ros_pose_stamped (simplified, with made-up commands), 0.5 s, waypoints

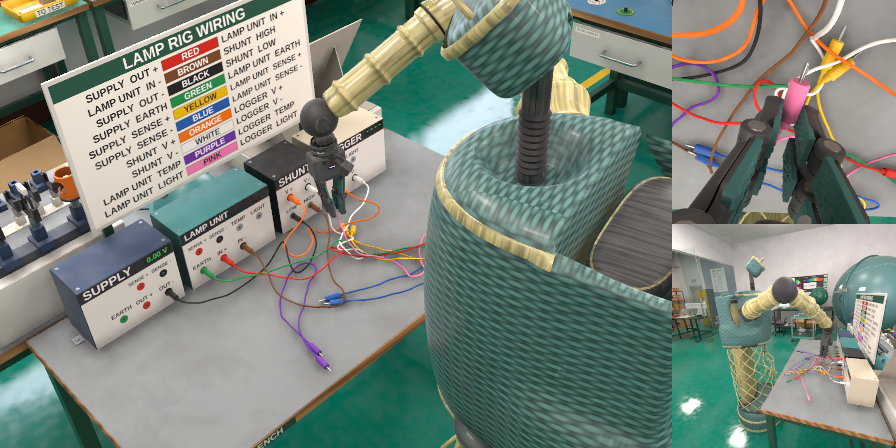R 648 -279 910, -11 5 -99, -48 -87 1, 13. Base. Camera -321 911 2064, 50 -61 -62, -81 -58 -8
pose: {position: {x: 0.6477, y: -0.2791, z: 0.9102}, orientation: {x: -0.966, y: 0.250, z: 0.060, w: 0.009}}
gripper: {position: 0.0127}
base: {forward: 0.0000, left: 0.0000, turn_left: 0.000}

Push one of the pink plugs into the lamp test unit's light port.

pose: {position: {x: 0.7187, y: -0.1719, z: 0.8976}, orientation: {x: -0.993, y: 0.101, z: 0.056, w: 0.003}}
gripper: {position: 0.0000}
